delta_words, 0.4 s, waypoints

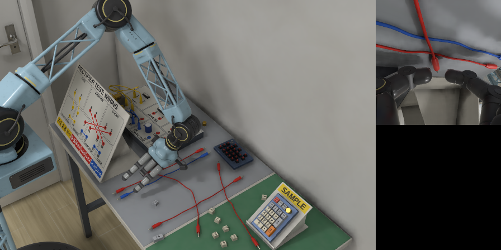R -143 1334 1281, -52 85 10, -50 -20 -84, 19, tips 0 -22 157, 30 124 157, 0 20 160, -30 125 157. Base. Camera 1358, 0 65 76, 100 -1 0

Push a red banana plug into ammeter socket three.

R right 3 down 17 tipaway 0 close 1t500500500i500500500m500500500r500500500 B500500500
